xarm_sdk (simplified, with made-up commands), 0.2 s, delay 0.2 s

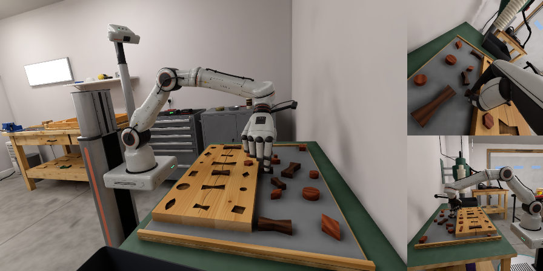R 712 -163 58, 0 -5 -100, -11 -99 5, 0, tips 21 50 177, 23 78 178, 9 62 91, -14 58 81, -31 58 73. Base. Camera 727 -876 369, -31 92 -25, 95 29 -10
arm.set_servo_cartesian([712.5, -162.5, 57.7, 177.0, -0.5, -6.3])
arm.set_gripper_position(0)
arm.move_thumb(21.3, 50.3, 176.6)
arm.move_index(22.9, 78.3, 178.2)
arm.move_middle(9.4, 61.9, 91.4)
arm.move_ring(-13.6, 58.0, 81.2)
arm.move_little(-30.7, 58.4, 73.4)
base.move(0.0, 0.0, 0.0)

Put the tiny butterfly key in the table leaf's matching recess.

arm.set_servo_cartesian([675.1, -217.0, 91.7, 176.9, -0.6, -7.8])
arm.set_gripper_position(2)
arm.move_thumb(23.4, 60.4, 173.6)
arm.move_index(24.9, 68.3, 175.2)
arm.move_middle(9.4, 64.0, 89.4)
arm.move_ring(-14.2, 61.1, 79.4)
arm.move_little(-30.5, 59.0, 72.2)
